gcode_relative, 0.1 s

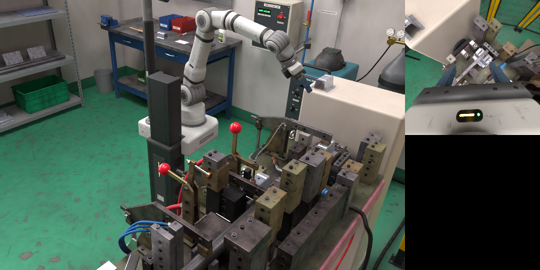R 72 -577 1362, 39 -45 -80, -70 -71 6, 80. Base. Camera -1278 -1061 1933, 69 51 -51, 60 -80 2

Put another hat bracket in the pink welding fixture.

G91 G1 X24.0 Y1.8 Z-1.3 A0.6 B0.2 C3.9 S79.7
